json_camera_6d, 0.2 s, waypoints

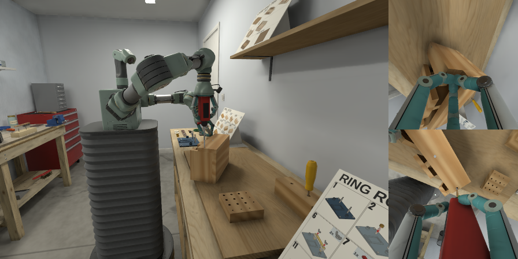R 40 -58 835, -1 98 22, 6 22 -97, 31, tips 0 -15 143, 28 4 142, -22 17 145. L 94 32 1101, 47 88 -4, 77 -39 50, 0, tips 0 7 141, 5 -1 140, -4 -2 141. Base. Camera 462, -1 -97 -22
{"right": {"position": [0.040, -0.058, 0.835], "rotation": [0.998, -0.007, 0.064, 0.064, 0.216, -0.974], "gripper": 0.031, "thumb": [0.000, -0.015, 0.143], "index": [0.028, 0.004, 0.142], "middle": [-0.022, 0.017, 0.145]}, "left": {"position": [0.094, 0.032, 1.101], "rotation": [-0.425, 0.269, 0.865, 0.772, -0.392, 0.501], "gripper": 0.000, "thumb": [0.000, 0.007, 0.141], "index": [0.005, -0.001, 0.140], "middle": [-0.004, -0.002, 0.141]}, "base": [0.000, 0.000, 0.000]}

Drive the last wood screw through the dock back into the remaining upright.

{"right": {"position": [0.042, -0.048, 0.835], "rotation": [0.998, -0.006, 0.060, 0.059, 0.224, -0.973], "gripper": 0.016, "thumb": [0.000, 0.017, 0.117], "index": [-0.014, -0.009, 0.112], "middle": [0.023, -0.012, 0.101]}, "left": {"position": [0.095, 0.032, 1.101], "rotation": [-0.425, 0.267, 0.865, 0.772, -0.392, 0.501], "gripper": 0.023, "thumb": [0.000, -0.011, 0.128], "index": [-0.017, 0.011, 0.120], "middle": [0.019, 0.012, 0.118]}, "base": [0.000, 0.000, 0.000]}
